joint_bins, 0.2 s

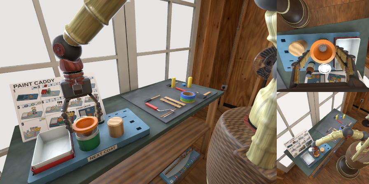R joints -66 30 24 74 0 52 50, 304 618 990, 0 1 -100, -27 96 0, 93. Torso joints 265. Base. Camera -153 516 1278, 89 -24 -38, -27 -96 -4

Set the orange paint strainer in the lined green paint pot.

128 132 130 127 128 123 128 176 128 128 128 128
